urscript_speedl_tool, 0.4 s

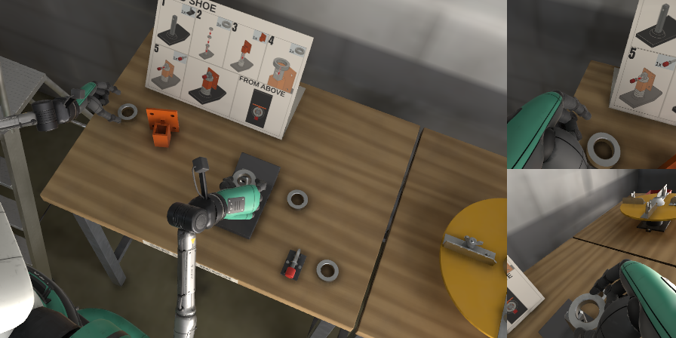R 36 1146 579, 4 70 72, 100 -1 -5, 30, tips 14 16 124, 14 77 125, 6 45 63, -10 43 56, -22 42 51. L -307 1297 876, 71 70 8, 11 0 -99, 51, tips 15 -2 124, 15 -92 125, 6 -44 74, -10 -40 66, -21 -39 60. Base. Camera 1344, 4 88 47, 100 -5 0

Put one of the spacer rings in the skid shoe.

speedl(in_tool([0.029, 0.001, 0.062, -0.01, 0.02, 0.00]), a=5) # right
rq_move(215) # right
set_thumb([0.002, -0.003, 0.002]) # right
set_index([0.000, 0.000, 0.000]) # right
set_middle([0.000, 0.000, 0.000]) # right
set_ring([0.000, 0.000, 0.000]) # right
set_little([0.000, 0.000, 0.000]) # right
speedl(in_tool([0.000, 0.000, 0.000, 0.00, 0.00, 0.00]), a=5) # left
rq_move(121) # left
set_thumb([0.000, 0.000, 0.000]) # left
set_index([0.000, 0.000, 0.000]) # left
set_middle([0.000, 0.000, 0.000]) # left
set_ring([0.000, 0.000, 0.000]) # left
set_little([0.000, 0.000, 0.000]) # left
set_base([0.000, 0.000, 0.000])
